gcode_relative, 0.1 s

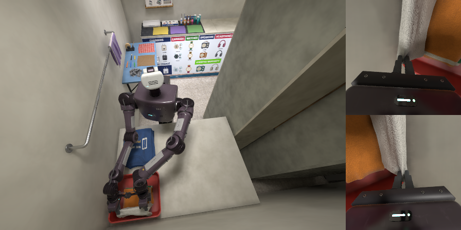R 783 -130 168, 60 18 -78, 75 21 62, 8. L 732 46 168, 60 17 -78, -75 -22 -62, 8. Base. Camera 608 224 1212, -51 -10 -85, -16 99 -2

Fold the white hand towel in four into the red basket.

T1 G91 G1 X-4.1 Y-1.1 Z-3.1 A0.0 B0.0 C0.0 S4.5
T2 G91 G1 X-4.0 Y-1.1 Z-2.8 A0.0 B0.0 C0.0 S5.5
